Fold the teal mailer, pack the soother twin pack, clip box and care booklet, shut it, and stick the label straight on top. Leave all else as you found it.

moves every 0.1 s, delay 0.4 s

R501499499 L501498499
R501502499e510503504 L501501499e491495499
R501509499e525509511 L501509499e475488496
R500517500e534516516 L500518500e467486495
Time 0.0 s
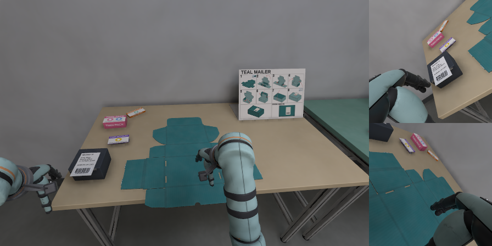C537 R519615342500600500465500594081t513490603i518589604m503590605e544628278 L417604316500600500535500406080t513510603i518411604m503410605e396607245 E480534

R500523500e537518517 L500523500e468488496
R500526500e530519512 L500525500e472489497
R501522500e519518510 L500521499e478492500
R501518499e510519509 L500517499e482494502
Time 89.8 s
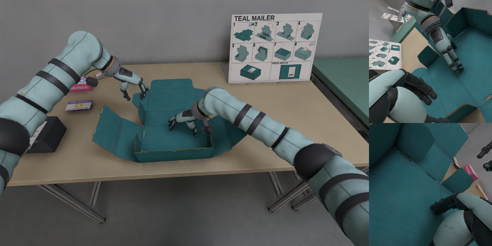C548 R499629355498600501405498530081t513493603i518590604m504590605e575588299 L458601371494600503403495478030t513484605i518441606m503441606e411570302 E500542

L501522501501499505500
L500513500
Lm500499500
Rm500495502 L500500500
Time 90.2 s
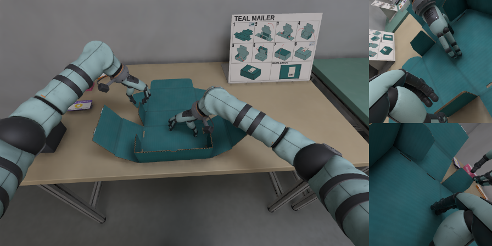C548 R499629355498600501405498530081t513493603i518590604m504590605e575588299 L458611376486599503404487475019t513477604i518446605m503444605e416572303 E500542

Lt500501500
hold
Rm500495501
hold
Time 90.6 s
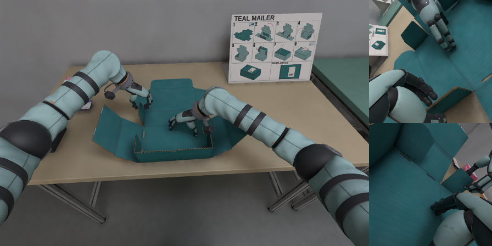C548 R499629355497600501405497530081t513493603i518590604m503590606e575588299 L458617376481598504405483474023t513478604i518442605m503443605e418574303 E500542

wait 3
Lt500498500i500501500m500503500
Lt500495500i500504500m500505500
Lm500505500
Lt500496500i500504500m500505500
Rm501495502 Lt500496500i500504500m500505500
Li500504500m500505500
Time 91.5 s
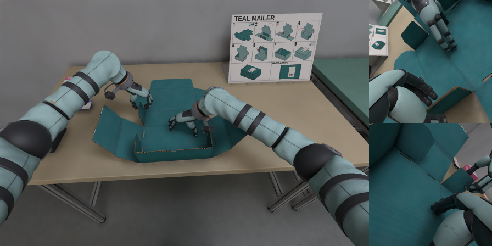C548 R499629355498600501405498530081t513493603i518590604m503590605e575588299 L458617376481598504405483474023t513479604i518442605m503443605e418574303 E500542

Lt500496500i500504500m500505500
Lt500496500i500504500m500505500
Lt500496500i500504500m500505500
Lt500501500i500504500m500501499
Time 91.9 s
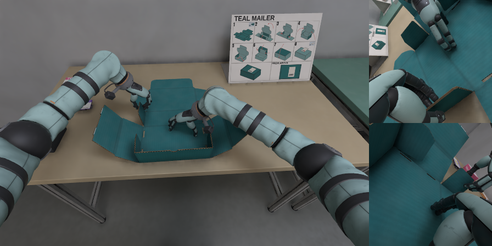C548 R499629355498600501405498530081t513493603i518590604m503590605e575588299 L458617376481598504405483474013t513473604i518447605m503449605e418574303 E500542

Li500504500m500500499
Li500505500
Lt500498500i500503500m500501500
Lt501486496i499506497m500505498
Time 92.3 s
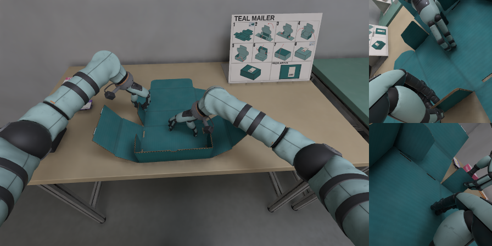C548 R499629355498600501405498530081t513493603i518590604m504590605e575588299 L458617376481598504405483474005t513470605i518452605m503454606e418574303 E500542

Rm500495503 Lt503475489i499513492m501509495
Lt504469483i498518489m501512493
L499499499t504471484m501513493
L499494494502501500500
